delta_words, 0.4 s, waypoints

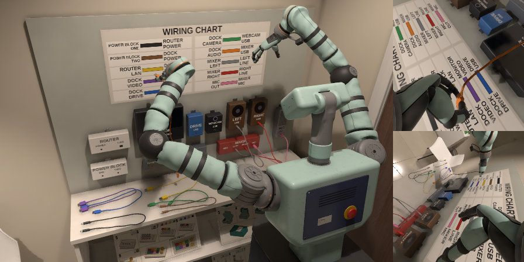R 299 316 1219, 13 85 52, -98 19 -7, 81, tips 13 -10 103, 18 89 104, 3 90 105. L -150 369 1112, -84 37 40, -43 0 -90, 6, tips 15 -26 90, 15 -50 92, 5 -39 52. Base. Camera 921, 0 48 88, 100 -1 0

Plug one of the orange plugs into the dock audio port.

R right 0t500500500i500500500 L right 0 tipaway 0 close 6t501489495i502510494m500500500 B500500500
